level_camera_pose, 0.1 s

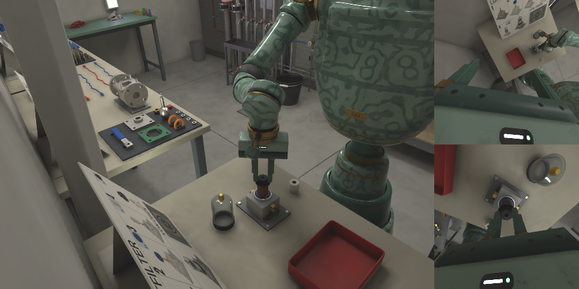R 74 493 571, 0 100 1, -99 0 16, 24. L 256 30 321, -37 93 -9, 3 10 99, 110. Base. Camera 612, -5 56 83, 100 8 0
R519623393500600501401500516024 L564508330463593491503510599110 B500500500

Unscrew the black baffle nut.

R519623393500600501407500463015
